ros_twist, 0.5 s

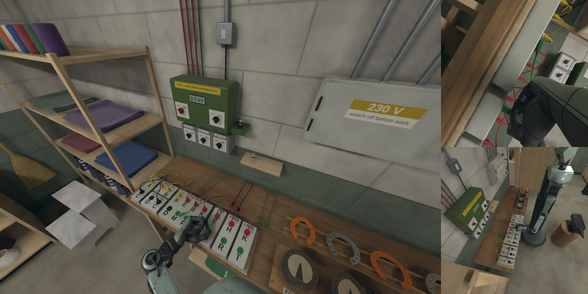R 268 -332 88, -81 -56 -17, 57 -82 2, 0, tips 22 46 129, 25 65 132, 8 52 86, -14 48 77. Base. Head -62 38. Camera 68 -72 840, 37 -70 -61, -88 -47 0

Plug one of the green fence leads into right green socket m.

twist: {linear: {x: 0.000, y: 0.000, z: 0.011}, angular: {x: 0.00, y: 0.00, z: 0.00}}
gripper: {position: 0.000}
thumb: {thumb_x: -0.002, thumb_y: -0.010, thumb_z: 0.003}
index: {index_x: -0.004, index_y: 0.019, index_z: 0.009}
middle: {middle_x: 0.000, middle_y: 0.000, middle_z: 0.000}
ring: {ring_x: 0.000, ring_y: 0.000, ring_z: 0.001}
cmd_vel: {linear: {x: 0.000, y: 0.000}, angular: {z: 0.000}}
head: {pan: 0.00, tilt: 0.00}
